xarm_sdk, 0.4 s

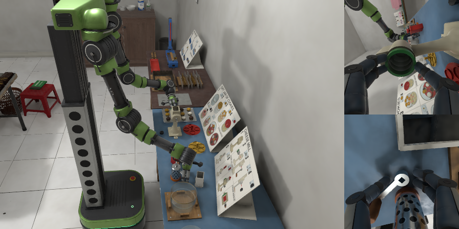R 485 -345 797, -1 0 -100, -26 -97 0, 43, tips 0 -31 145, 12 30 147, -12 30 147. L 472 129 928, 2 -100 1, 33 0 -95, 50, tips 0 33 144, 12 -34 146, -12 -33 146. Base. Camera 256 -1361 1961, 11 81 -58, 99 -11 3
right.set_servo_cartesian([484.5, -344.8, 797.2, 179.8, 0.3, -14.8])
right.set_gripper_position(293)
right.move_thumb(0.0, -30.9, 145.2)
right.move_index(11.5, 29.7, 146.8)
right.move_middle(-11.5, 29.6, 146.8)
left.set_servo_cartesian([471.7, 129.2, 928.1, -89.7, 19.1, -179.0])
left.set_gripper_position(334)
left.move_thumb(0.0, 32.8, 144.4)
left.move_index(11.5, -34.4, 146.2)
left.move_middle(-11.5, -33.5, 145.9)
base.move(0.0, 0.0, 0.0)

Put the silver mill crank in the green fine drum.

right.set_servo_cartesian([484.5, -345.7, 796.7, 179.8, 0.3, -14.8])
right.set_gripper_position(88)
right.move_thumb(0.0, -17.1, 145.3)
right.move_index(11.5, 15.0, 146.8)
right.move_middle(-11.5, 15.0, 146.8)
left.set_servo_cartesian([471.7, 127.3, 927.5, -90.0, 19.0, -179.0])
left.set_gripper_position(233)
left.move_thumb(0.0, -0.4, 133.2)
left.move_index(11.5, -4.5, 137.3)
left.move_middle(-11.5, -5.5, 138.0)
base.move(0.1, -0.1, 0.0)
